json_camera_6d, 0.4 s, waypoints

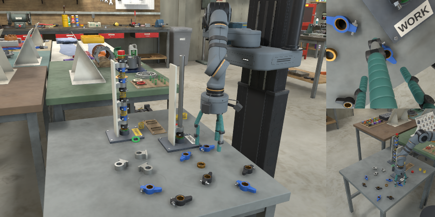R 187 134 1075, -1 94 34, -42 -32 85, 90. Base. Camera 529, 1 -94 -34
{"arm": {"position": [0.187, 0.134, 1.075], "rotation": [-0.906, 0.134, -0.402, -0.424, -0.316, 0.849], "gripper": 0.090}, "base": [0.000, 0.000, 0.000]}

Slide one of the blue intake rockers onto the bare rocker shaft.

{"arm": {"position": [0.186, 0.159, 1.083], "rotation": [-0.906, 0.136, -0.401, -0.423, -0.318, 0.848], "gripper": 0.075}, "base": [0.000, 0.000, 0.000]}
